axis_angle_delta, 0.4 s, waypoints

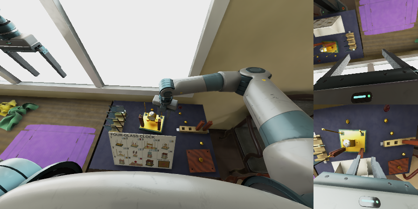R 469 -16 1033, 0 0 -100, -26 -97 0, 42. L 510 555 1307, 0 0 -100, 0 100 0, 128. Base. Camera 129 9 1635, 58 4 -81, 7 -100 0

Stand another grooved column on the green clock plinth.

right position: 0.8 -10.7 -0.2; rotation: 0.00 0.01 -1.00 27.7
left position: 0.0 -0.1 0.1; rotation: 0.90 -0.43 -0.07 0.1
base: 0.0 0.0 0.0
